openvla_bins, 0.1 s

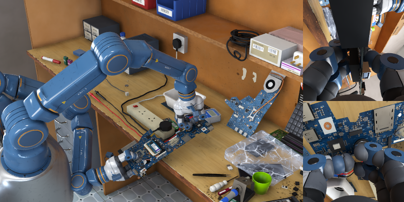R 144 77 1575, 17 80 57, -96 27 -9, 0, tips 0 -11 102, 15 10 105, -15 11 105. L -54 214 1551, 92 -39 -1, -31 -72 -63, 7, tips 0 19 115, 16 -12 120, -15 -10 119. Camera 1800, -2 -86 -50

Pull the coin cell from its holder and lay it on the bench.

128 129 127 131 137 127 23 128 128 128 128 128 128 128 128 128 130 127 128 128 128 128 0 128 128 128 128 128 128 128 128 128
